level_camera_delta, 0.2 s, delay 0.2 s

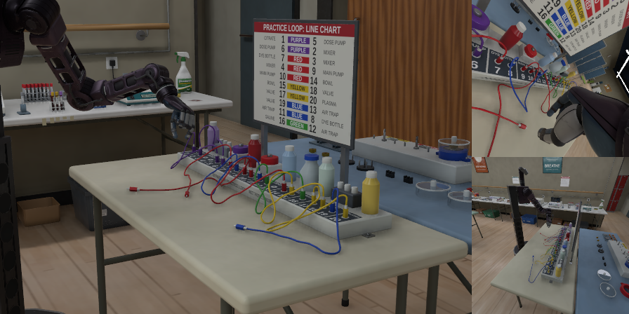R -161 357 1842, -9 95 -29, 93 -2 -36, 13, tips 12 21 105, 12 58 105, 5 36 62, -8 34 55, -18 33 50. Base. Camera 526, 0 22 97, 100 0 0

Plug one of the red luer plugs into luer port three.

R513583475458468509501t500499500i500500500m500500500r500500500l500500500 B500500500
